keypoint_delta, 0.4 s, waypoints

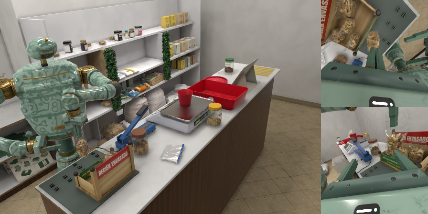R -586 734 1133, 96 4 29, 29 -1 -96, 100. L -455 672 1087, -1 100 0, -96 -1 29, 2. Base. Camera 942, -2 44 90, 100 5 0

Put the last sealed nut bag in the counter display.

R500500500500501501500501501 L545518437511500502496500493
